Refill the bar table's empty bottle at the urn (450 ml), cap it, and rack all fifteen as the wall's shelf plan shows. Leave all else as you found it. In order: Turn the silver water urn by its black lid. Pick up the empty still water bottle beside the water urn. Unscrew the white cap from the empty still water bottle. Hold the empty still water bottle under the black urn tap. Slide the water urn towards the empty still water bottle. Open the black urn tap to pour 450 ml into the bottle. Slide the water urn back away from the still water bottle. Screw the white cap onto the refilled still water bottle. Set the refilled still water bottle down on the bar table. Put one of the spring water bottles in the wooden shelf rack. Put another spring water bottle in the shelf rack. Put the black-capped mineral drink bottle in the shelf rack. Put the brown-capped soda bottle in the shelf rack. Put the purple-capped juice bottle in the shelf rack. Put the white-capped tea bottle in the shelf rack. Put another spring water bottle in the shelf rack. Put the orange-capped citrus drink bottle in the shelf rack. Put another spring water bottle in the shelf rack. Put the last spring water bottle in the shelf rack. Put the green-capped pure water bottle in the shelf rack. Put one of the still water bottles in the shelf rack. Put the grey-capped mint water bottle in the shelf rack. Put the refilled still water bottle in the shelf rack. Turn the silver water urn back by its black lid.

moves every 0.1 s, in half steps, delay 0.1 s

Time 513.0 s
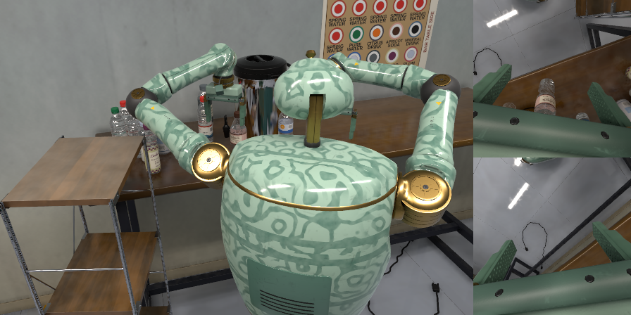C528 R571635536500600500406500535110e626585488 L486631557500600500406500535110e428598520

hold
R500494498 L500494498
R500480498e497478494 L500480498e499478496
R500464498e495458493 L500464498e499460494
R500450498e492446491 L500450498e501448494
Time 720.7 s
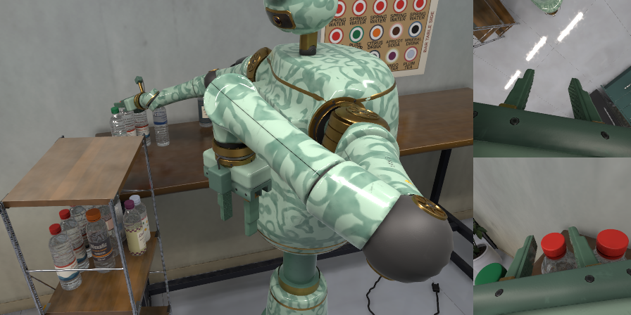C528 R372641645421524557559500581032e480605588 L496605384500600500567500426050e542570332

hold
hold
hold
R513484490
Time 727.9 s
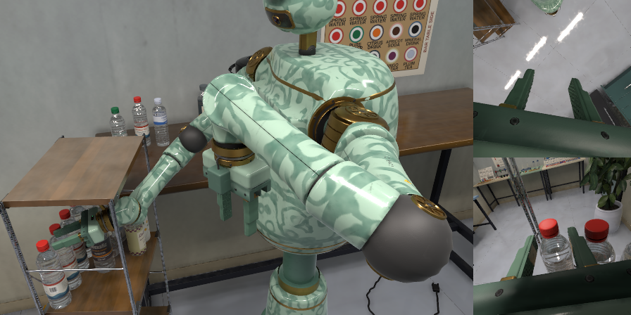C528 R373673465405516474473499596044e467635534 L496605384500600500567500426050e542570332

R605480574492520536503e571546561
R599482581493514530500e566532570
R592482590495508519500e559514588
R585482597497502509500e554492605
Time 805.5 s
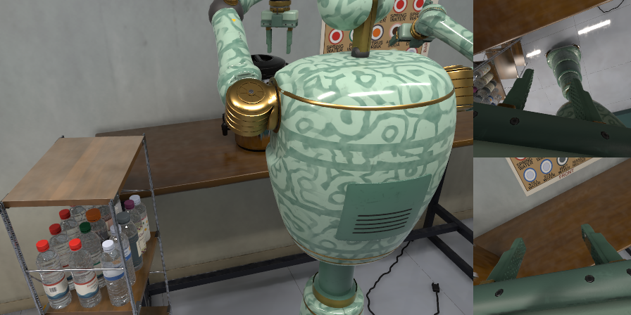C528 R648580610502549587600505495081e689586514 L532578578500600500595500468052e491539520

hold
hold
hold
hold
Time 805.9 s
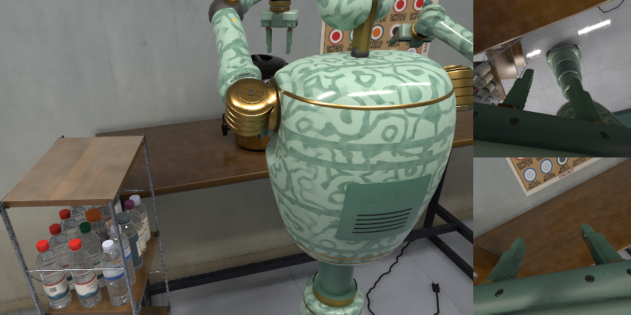C528 R648580610502549587600505495081e689586514 L532578578500600500595500468052e491539520

done
